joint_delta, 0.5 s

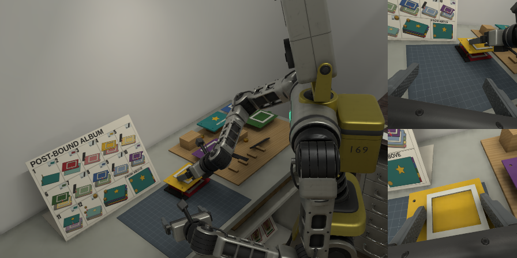R joints 57 28 -95 104 8 -99 -68, 476 -151 66, 68 -39 -62, -49 -87 1, 92. L joints -4 9 11 114 -110 76 -61, 425 147 126, 50 -78 -37, -84 -54 0, 110. Torso joints 465. Base. Camera 134 1005 973, 22 -83 -51, -97 -21 -8

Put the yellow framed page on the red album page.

R487491492468486525508486 B500500500
